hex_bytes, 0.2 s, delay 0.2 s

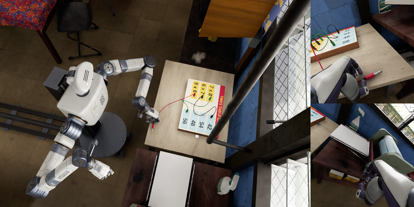R -241 1390 190, 0 100 0, 89 0 -46, 6, tips 17 32 107, 18 63 108, 6 43 74, -10 40 66, -21 39 60. L 29 1659 565, -3 94 -33, -100 0 9, 8, tips 18 -31 107, 18 -63 108, 6 -44 74, -10 -40 66, -21 -39 59. Base. Camera 1682, 3 92 40, 100 -3 0

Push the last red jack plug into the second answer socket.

800800800800800800EE1800800800800800800800800800800800800800800800800800800800800800ECC800800800800800800800800800800800800800800800800800800
